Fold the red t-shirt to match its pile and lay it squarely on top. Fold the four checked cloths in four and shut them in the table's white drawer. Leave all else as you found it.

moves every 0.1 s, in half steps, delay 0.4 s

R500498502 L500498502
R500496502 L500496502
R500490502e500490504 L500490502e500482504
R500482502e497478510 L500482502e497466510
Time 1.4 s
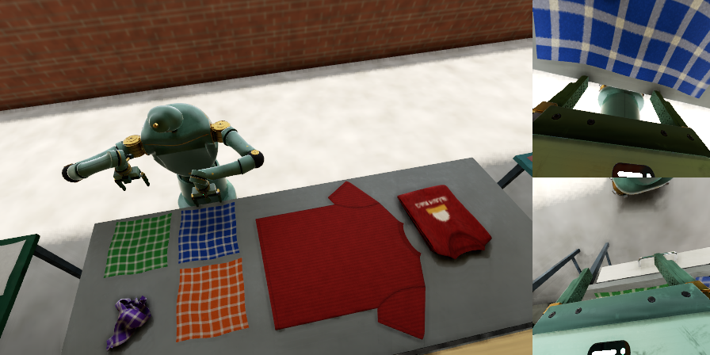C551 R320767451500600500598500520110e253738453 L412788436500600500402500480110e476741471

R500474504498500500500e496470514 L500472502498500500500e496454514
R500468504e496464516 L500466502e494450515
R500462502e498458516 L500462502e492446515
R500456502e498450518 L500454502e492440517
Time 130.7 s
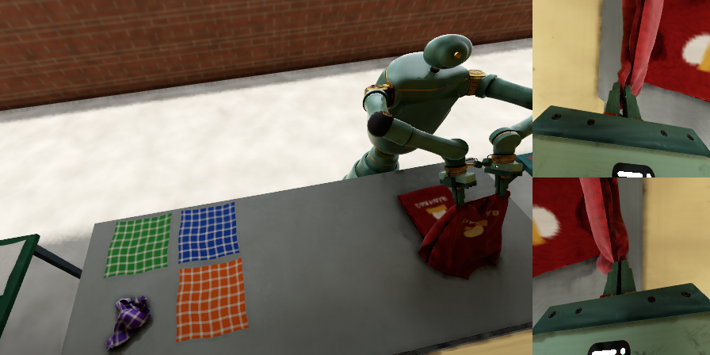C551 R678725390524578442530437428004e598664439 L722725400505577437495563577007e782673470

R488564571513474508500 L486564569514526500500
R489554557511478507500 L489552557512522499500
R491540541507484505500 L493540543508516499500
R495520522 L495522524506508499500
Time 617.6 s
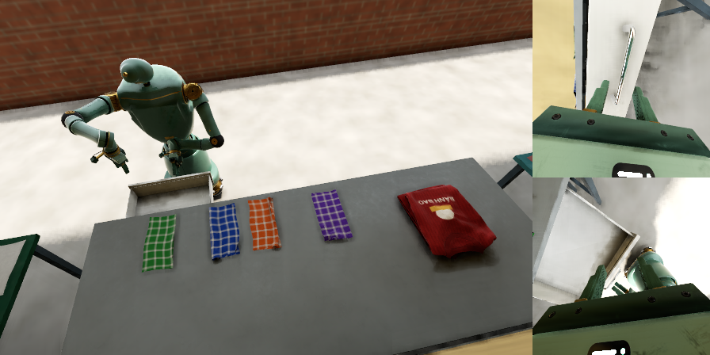C551 R305749467490599504419490558055e251700506 L348810503513544411494590544043e412780549

R510496503496522498500 L540456503536498504500
R509498505498522498500 L540448501534498504504
R510498503498520498500 L541440497530500505500
R512498503496520498500 L541436493528500505500
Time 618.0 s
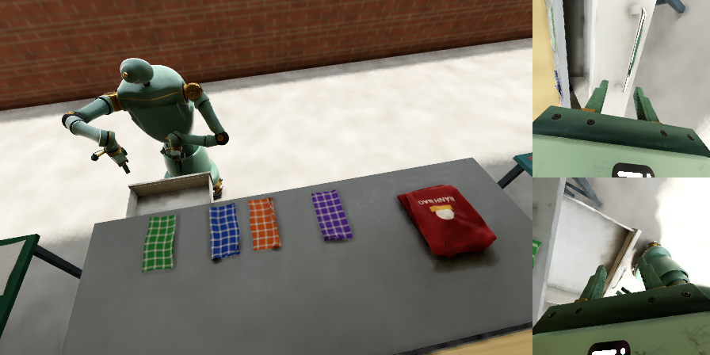C551 R307749468491600503427491568055e252701505 L355804504511563423491578562046e421774549

R509498505496520498500 L541434491528498503500
R509496505498518498500 L542434489526498503504
R508496503498518498500 L542434487526498503500
R510498503498518498500 L544436487526500503500
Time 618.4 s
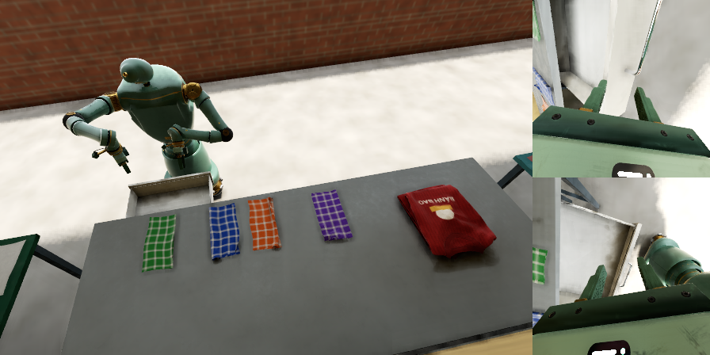C551 R309749468493600502440494579055e252702505 L364791504508581441489559580050e429766548

R509498505498518498500 L544436485528500503500
R509496505498518498500 L544438483526498503500
R509496505496520498500 L546438481522498503500
R509498505498520498500 L547440477518500502500
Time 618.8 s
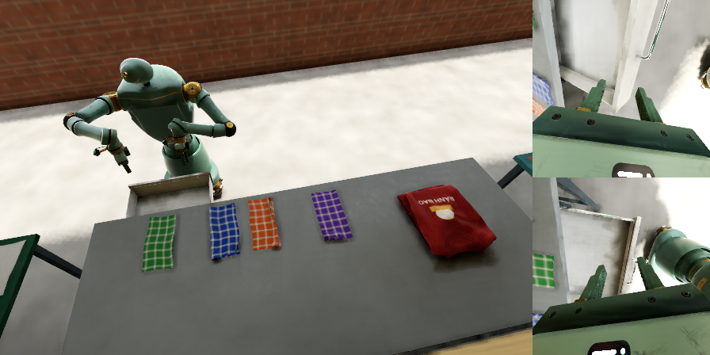C551 R311748469495600502449496586055e253702505 L372779501507589455488545588054e435751545

R510498503498518498500 L550442471516500502500
R510498503498518498500 L550446468516500502500
R508496503498518496500 L550450466516498502500
R507496505498518496500 L549450463514498502500
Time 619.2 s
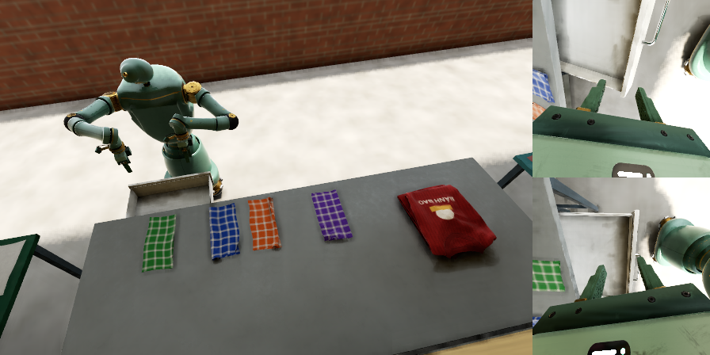C551 R313748469496600501462498592055e253703504 L381766497505595470487530595054e440738545

R507498505498518498500 L547452461514500502500
R510498503498518498500 L547456459514500502500e493456489
R508498503498514498500 L540466466512500501500e493458491
R504498502500510498500 L529474475506500501500e494464495
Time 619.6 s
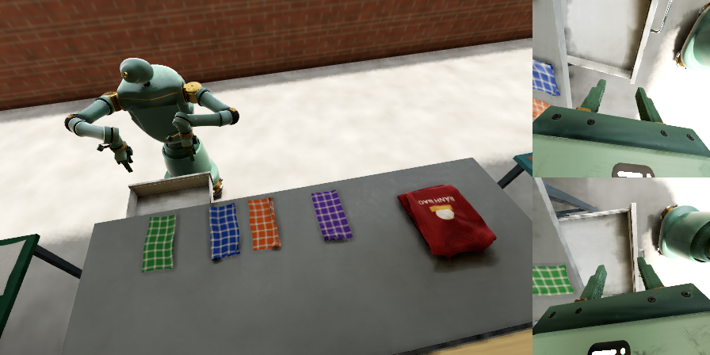C551 R315748470499600500476499597055e253704504 L393754489503599483486517598054e441730544

L516486488502500500500
R500498502500502500500 L504494496
hold
hold
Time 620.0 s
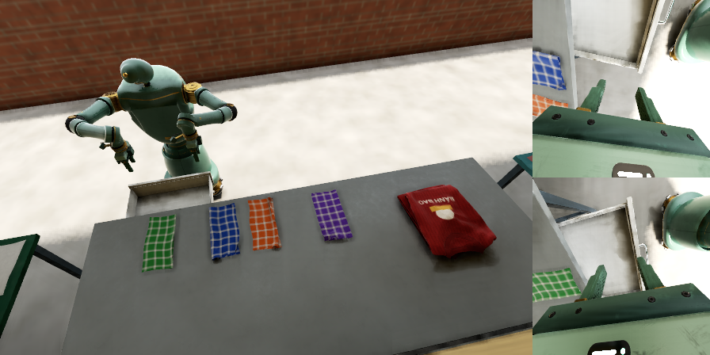C551 R316747470500600500485500599055e254705504 L400747482501600491486509599054e439721542

hold
hold
B502501500
B504502500
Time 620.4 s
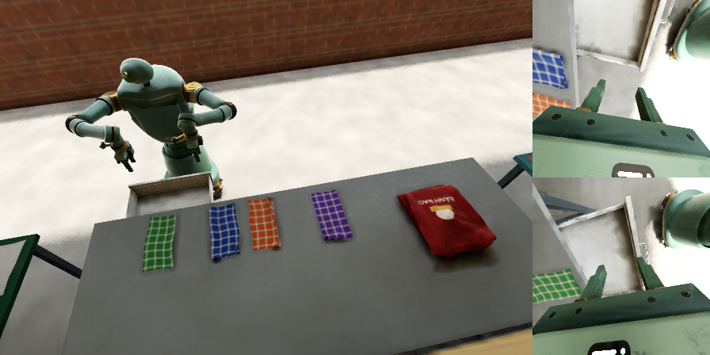C551 R316747470500600500485500599055e254705504 L400747482501600491486509599054e439720542

B505502500
B506502501
L500498502 B507503501
B509504500
B510504500
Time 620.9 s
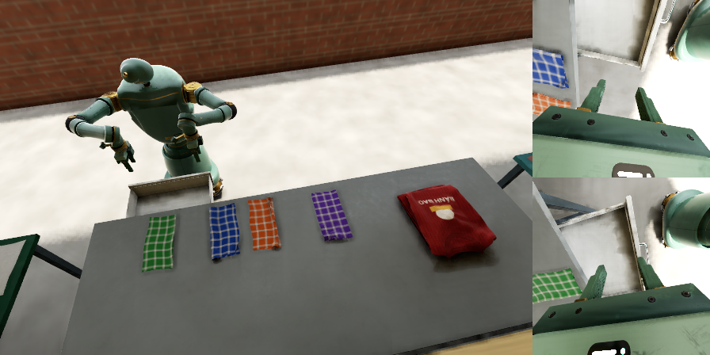C551 R317747469500600500485500599055e255705503 L401747481501600490486510599054e440720541

B511504501
B512505501
B514506501
B515506501
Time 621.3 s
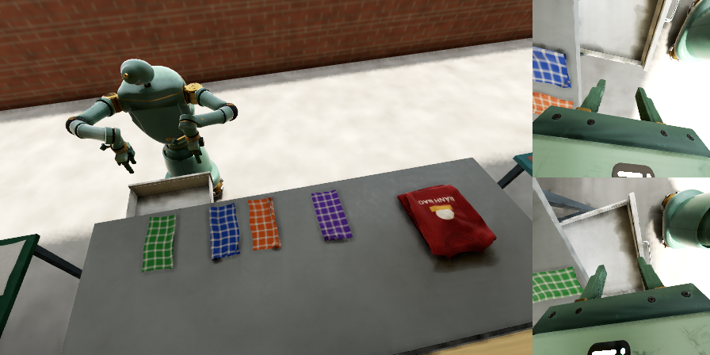C551 R319747466500600500485500599055e257705499 L403747478501600490486510599054e442720538

B516506501
B517507500
B518507501
B518507501
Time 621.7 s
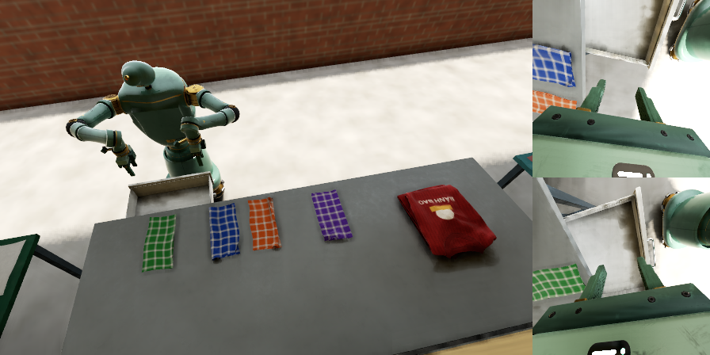C551 R323747461500600500485500599055e260705494 L407747473501600490486510599054e445720533

B519508501
B519508501
B520508501
B521508501
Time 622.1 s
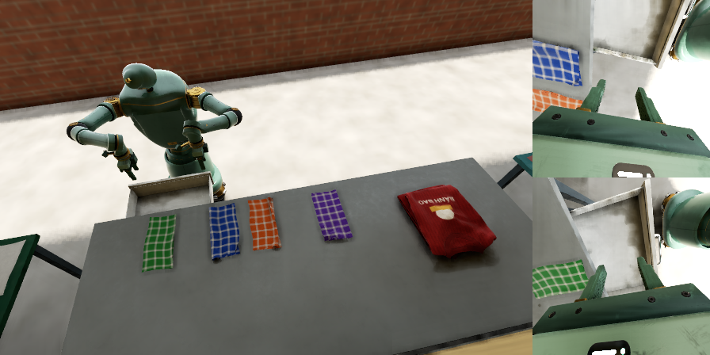C551 R326747455500600500485500599055e264705487 L411747467501600490486510598054e449720526

B521509501
B521509501
B521509501
B522508501
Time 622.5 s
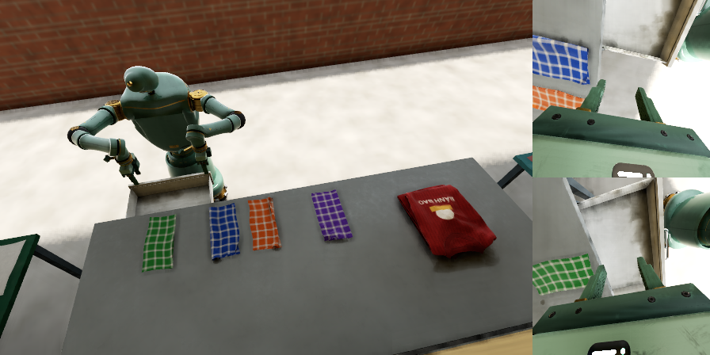C551 R331747447500600500484500599055e269705479 L415747460501600490485510598054e454720519

B522508501
B521509502
B521509502
B521508501
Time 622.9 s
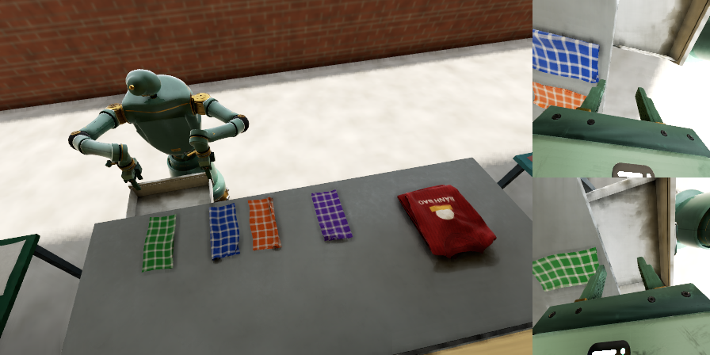C551 R336747439500600500484500599055e274705470 L421747452501600490485510598054e459720511

B520508501
B520508501
B519508501
B519508501
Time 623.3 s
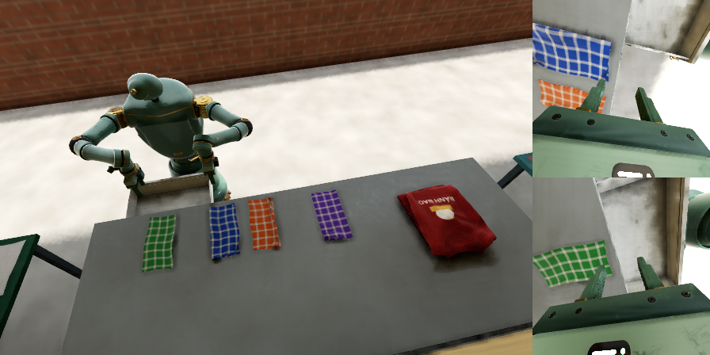C551 R342747430500600500484500599055e279705462 L427747443501600490485510598054e464720503

B518507501
B517507501
B516507501
B515506501
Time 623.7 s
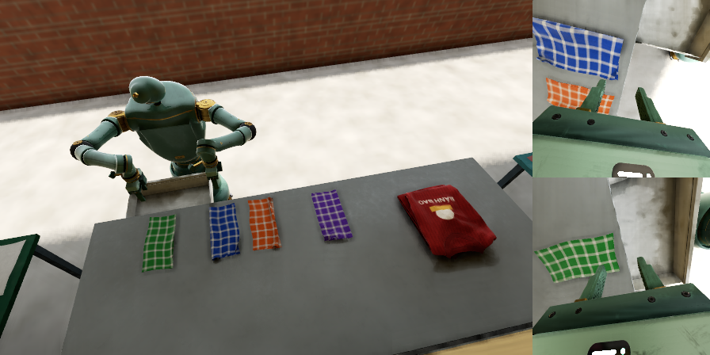C551 R347747422500600500483500599055e284705454 L431747435502600491484510598054e469720496

B514505501
B513505500
B512505500
B511505501
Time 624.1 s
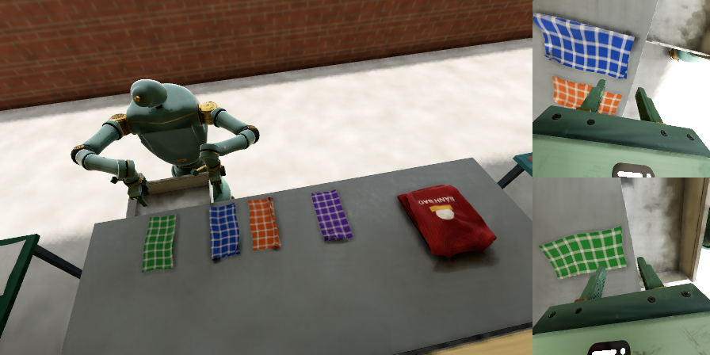C551 R351747416500600500483500599055e288705448 L435747430502600491484510598054e473720490

B509504501
B508503500
B507503500
B506502500
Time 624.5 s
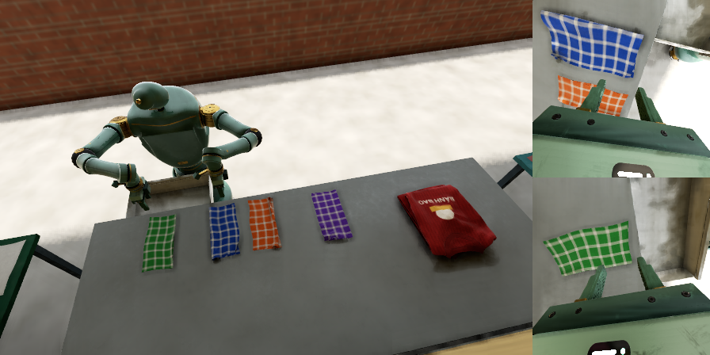C551 R354747411500600500483500599055e291705443 L438747425502600491484510598054e476720486

B504501500
hold
hold
hold
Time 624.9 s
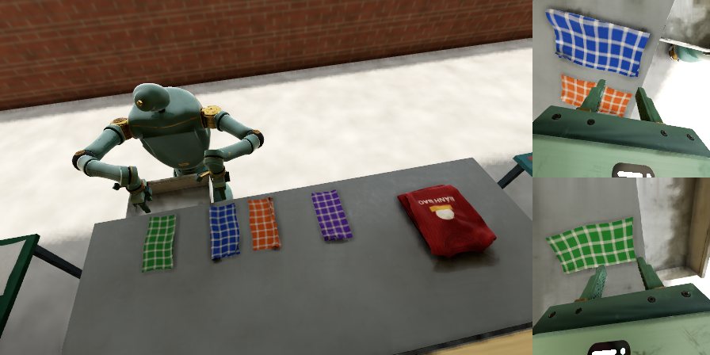C551 R356747408500600500483500599055e293705440 L440747422502600491484510598054e477720483

hold
hold
R501506492 L497506492
R504516482500500500503 L496516481502500500503
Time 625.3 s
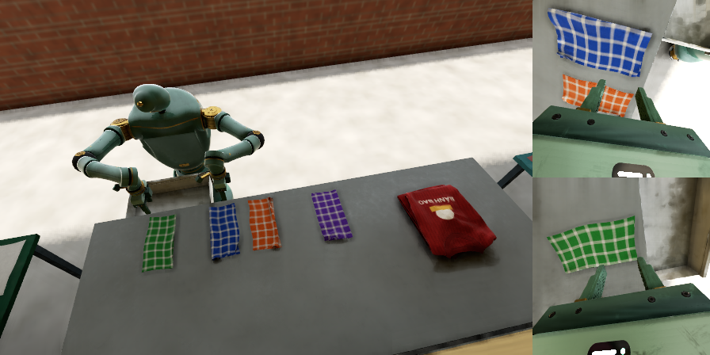C551 R356747408500600500483500599055e293705440 L440747422502600491484510598054e478720483

R506528468500502500500 L494528467504500500500
R507536460 L491536459504500500500
R507538457 L489540456504500500500
R509540457498502500500 L491540457502500500504
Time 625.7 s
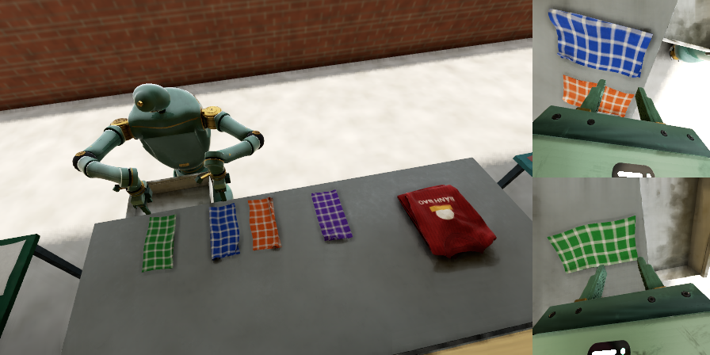C551 R357749406500600500483500599058e294706439 L440749420502600491484509598057e476721481

R509540457 L491540457502500500500
R507542459498502500505 L491542457504500500500
R507542460 L491544459506500501500
R506546464500504500504 L492546463504500500503
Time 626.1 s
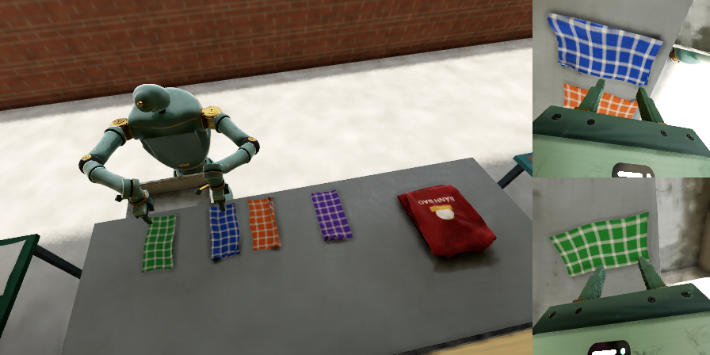C551 R358757397500600500485500599058e300710438 L438757411501600495484505599061e470726475

R507550473 L493550471502500500500
R506556479 L495556477502500500500
R504558484 L496558483
R504556486 L498556486
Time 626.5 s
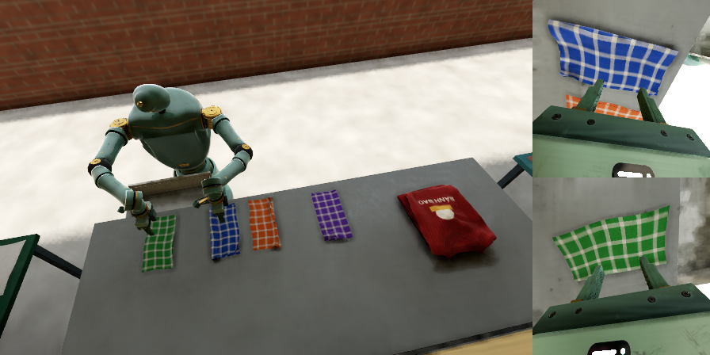C551 R360766388500600501486499599065e308716438 L436766402500600499484501599064e461731468

R503546492498500500500 L499548490
R502534496 L498534496
R500516500 L498516500
hold
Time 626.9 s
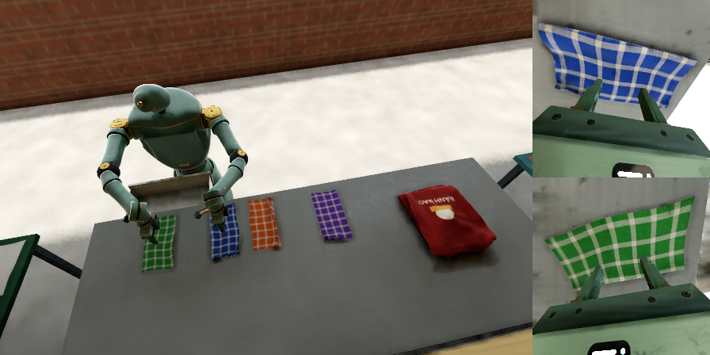C551 R361779384500600501487499599065e313723438 L436779398500600501484499599064e456738466

hold
hold
hold
hold
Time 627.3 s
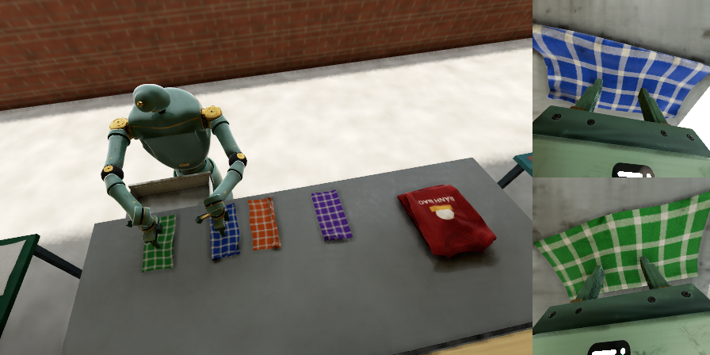C551 R361783384500600500487500599065e314726438 L435783397500600500484500599064e455740466

R498498502
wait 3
R500502502 L500504502
R500508502 L500508502
R500514502 L500514504
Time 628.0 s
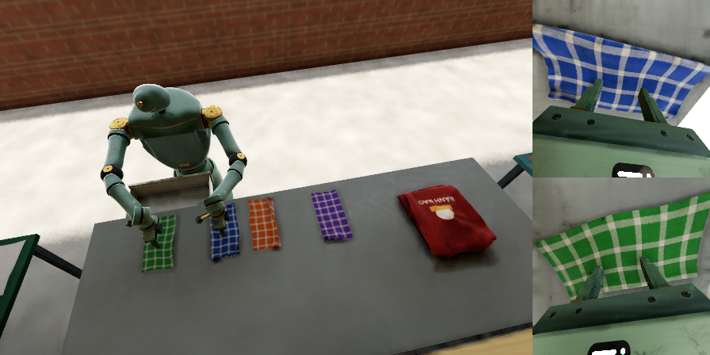C551 R361783384500600500487500599065e313726438 L435783397500600500484500599064e455740466

R500516502 L500518504
R502514504 L500516504
R502510504 L498512502
R500504502
hold
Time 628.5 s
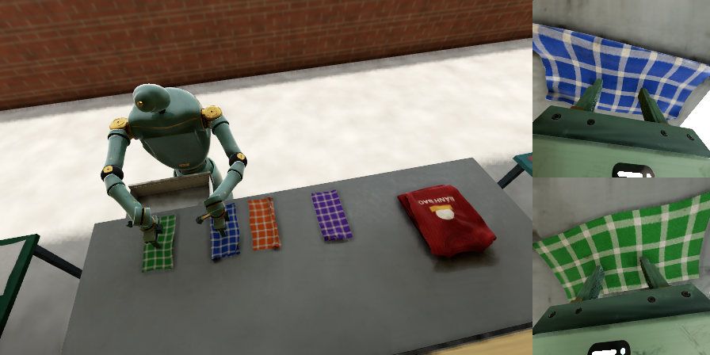C551 R361785384500600500487500599065e313727438 L435786397500600500484500599064e455742467

hold
hold
R500500502 L500500502
R500504502 L500502502
